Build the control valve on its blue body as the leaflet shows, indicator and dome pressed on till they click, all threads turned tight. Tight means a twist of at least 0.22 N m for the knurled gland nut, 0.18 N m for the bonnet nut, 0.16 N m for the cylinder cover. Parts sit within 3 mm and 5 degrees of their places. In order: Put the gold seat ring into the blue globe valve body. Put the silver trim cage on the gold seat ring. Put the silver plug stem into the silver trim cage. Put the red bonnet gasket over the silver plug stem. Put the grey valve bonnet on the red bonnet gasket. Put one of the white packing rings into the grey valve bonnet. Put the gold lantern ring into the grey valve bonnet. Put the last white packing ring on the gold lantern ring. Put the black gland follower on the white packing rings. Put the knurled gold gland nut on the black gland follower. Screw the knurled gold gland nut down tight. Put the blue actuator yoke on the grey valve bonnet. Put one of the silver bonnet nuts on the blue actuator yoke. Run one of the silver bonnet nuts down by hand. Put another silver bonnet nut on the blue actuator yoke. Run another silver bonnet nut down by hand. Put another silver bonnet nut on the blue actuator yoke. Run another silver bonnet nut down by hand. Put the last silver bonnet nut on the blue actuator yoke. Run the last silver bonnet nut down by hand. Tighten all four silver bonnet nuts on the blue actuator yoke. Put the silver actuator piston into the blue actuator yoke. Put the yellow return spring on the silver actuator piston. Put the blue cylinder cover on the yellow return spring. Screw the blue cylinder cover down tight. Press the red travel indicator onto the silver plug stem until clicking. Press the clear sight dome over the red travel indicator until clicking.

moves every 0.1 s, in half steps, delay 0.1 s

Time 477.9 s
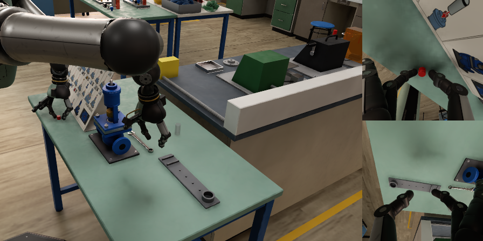C531 R489643466512598514424500565038t500472645i523603629m500527646r477603629e481546387 L381689569494598483598503481021t500521644i523400632m500482646r477397629e332574608

Lt500496500m500505500
Lt500496501m500505500
Lm500505500
Lt500499500m500502499
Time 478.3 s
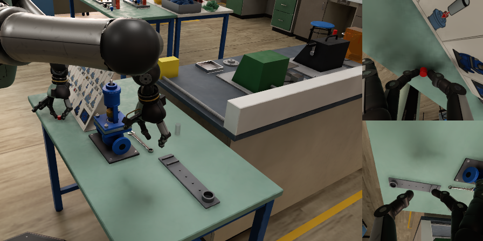C531 R489643466512598514424500565038t500472645i523603629m500527646r477603629e481546387 L381689569494598483598503481013t500518645i523400632m500487647r477397629e332574608

Lt500497498i500499499m500507496r500503503
Lt500495497i500503502m500510495r500506505
L494500500i500506505m500509496
L496494500t500494498i500506505r500506505
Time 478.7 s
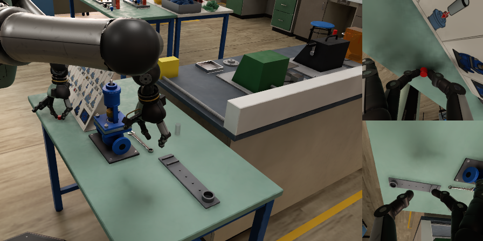C531 R489643466512598514424500565038t500472645i523603629m500527646r477603629e481546387 L381689569494598483598503481011t500518644i523402633m500489646r477399631e332574608

L498486498t500495499i500504503m500507498r500506505
L500476498t500497499i500501501m500504499r500506505
L498476498i500499499r500504503
L498482498t500498500i500497498r500500499
